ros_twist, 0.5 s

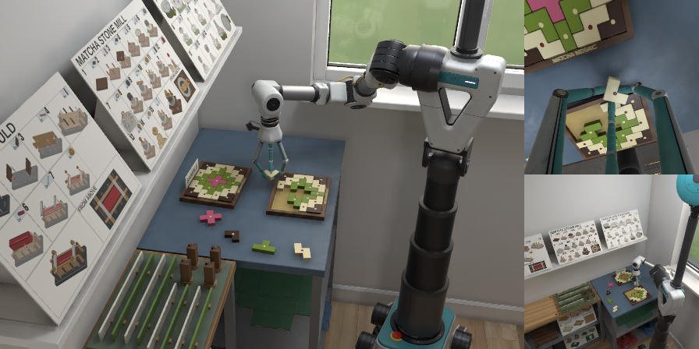R 66 -576 931, -1 2 -100, -83 56 2, 27, tips 0 -20 199, 17 10 200, -17 10 199. Base. Camera 1788 285 2198, -74 -39 -55, -46 89 0

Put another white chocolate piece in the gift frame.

twist: {linear: {x: 0.158, y: 0.173, z: -0.002}, angular: {x: 0.00, y: 0.01, z: -1.29}}
gripper: {position: 0.012}
thumb: {thumb_x: 0.000, thumb_y: 0.000, thumb_z: 0.000}
index: {index_x: 0.000, index_y: 0.000, index_z: 0.000}
middle: {middle_x: 0.000, middle_y: 0.000, middle_z: 0.000}
cmd_vel: {linear: {x: 0.000, y: 0.000}, angular: {z: 0.000}}
